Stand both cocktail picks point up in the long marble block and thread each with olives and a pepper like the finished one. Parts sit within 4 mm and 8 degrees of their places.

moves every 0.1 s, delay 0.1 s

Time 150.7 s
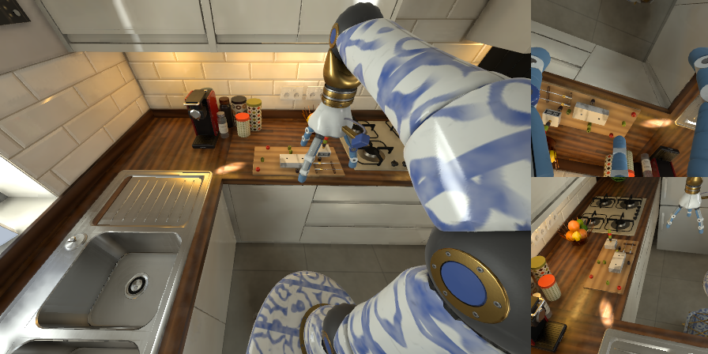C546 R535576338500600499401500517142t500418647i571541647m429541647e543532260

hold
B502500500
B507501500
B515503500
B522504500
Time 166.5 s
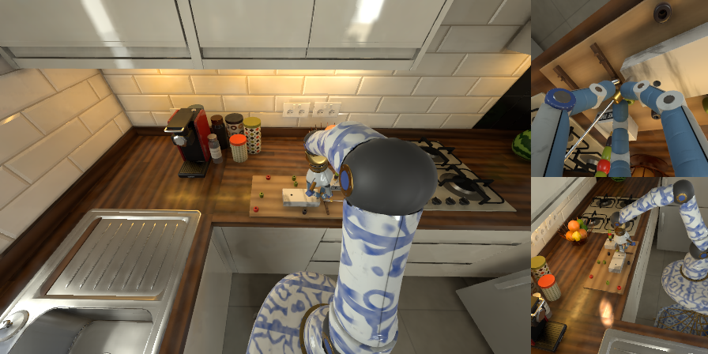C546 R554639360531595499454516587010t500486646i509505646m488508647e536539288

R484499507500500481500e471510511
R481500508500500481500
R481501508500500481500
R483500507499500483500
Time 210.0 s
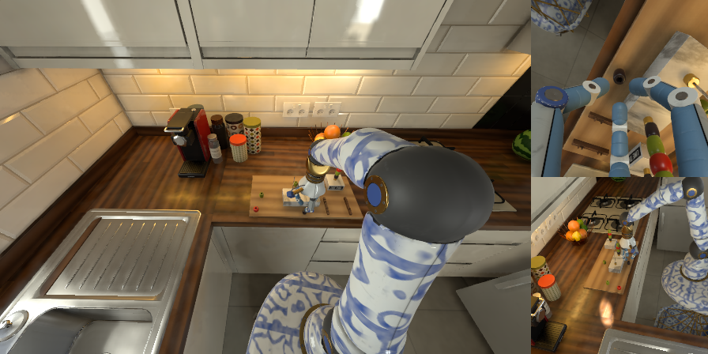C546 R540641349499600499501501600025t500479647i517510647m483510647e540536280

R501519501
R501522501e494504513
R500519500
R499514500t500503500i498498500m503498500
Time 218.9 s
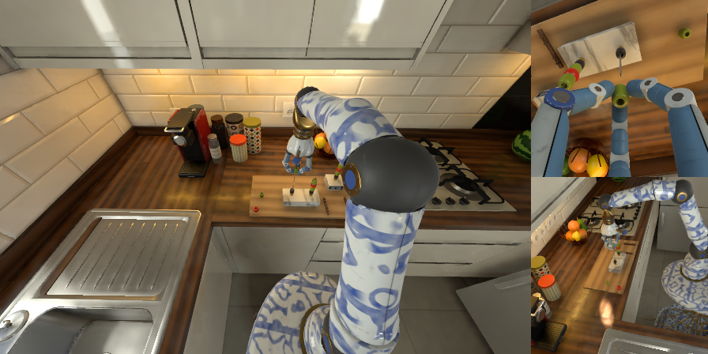C546 R529614369500600500432500573015t500485646i514509646m487508646e538539288

hold
R500500500499500500500
hold
R500501500
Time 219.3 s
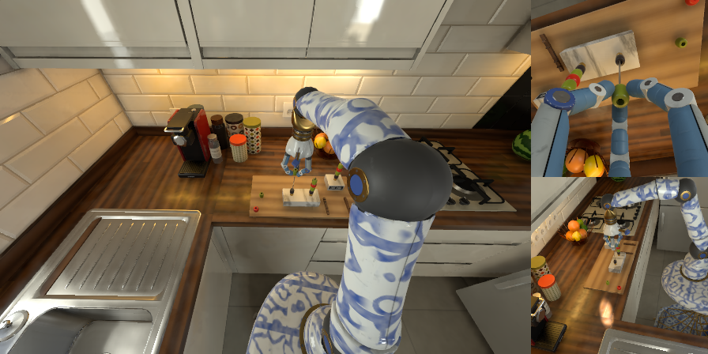C546 R528614366500600499430500572015t500485646i514509646m487508646e538538286

R500505501
R501511501
R501517501
R500522500
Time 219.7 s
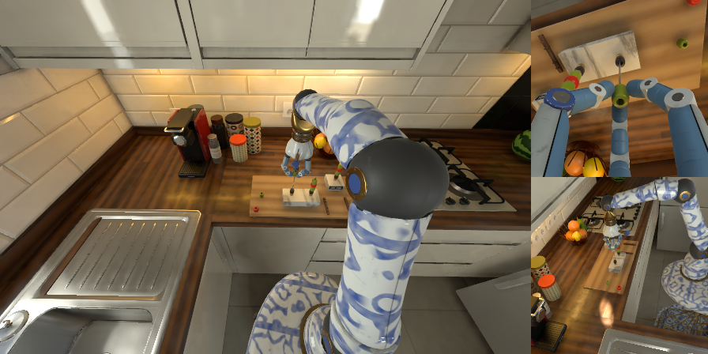C546 R528616367500600499430501572015t500485646i514509646m487508646e538539287

R500532500
R500539501
R500533501
R500522500t500502499i497499499m503498499
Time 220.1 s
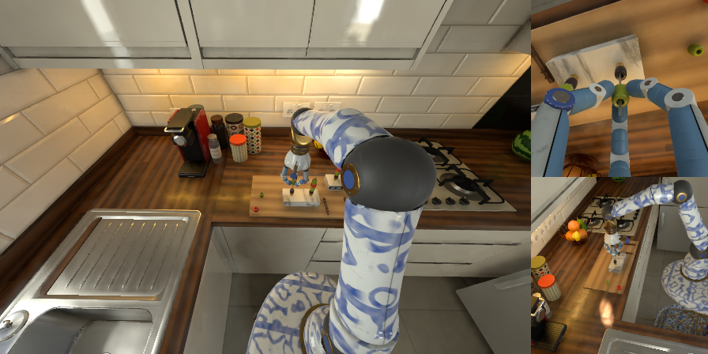C546 R528630367500600499430501572015t500485646i514509646m487508646e537540291

R500511499t500501500i499500500m501499500
R500504500t500499500i501500500m499500500
Rt500498500i501500500m499501500
Rt500498500i502501500m498501500
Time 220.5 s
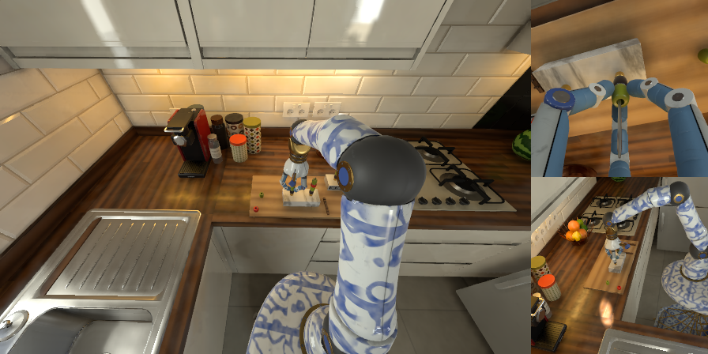C546 R528636367500600499430501572017t500484647i515509647m486508647e537541292

Rt500497500i502501500m498501500
Rt500496500i503502500m497502500
Ri502501500
Rm498501500
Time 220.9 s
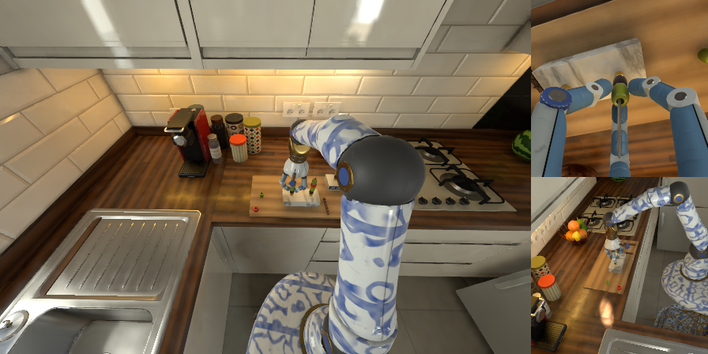C546 R528636367500600499430500572022t500481647i517510646m484509647e537541292

R500498500t500499500
R500492500
R500482499t500498500i502501500m498501500
R501469499
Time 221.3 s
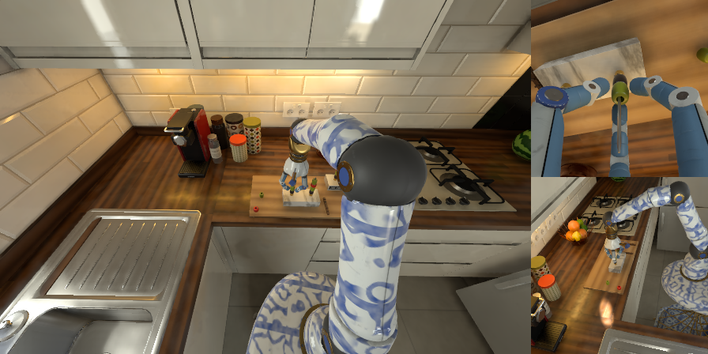C546 R528635367500600499430500572025t500479647i518511647m482510647e537541292

R496467498
R481485493
R466506488
R460517486
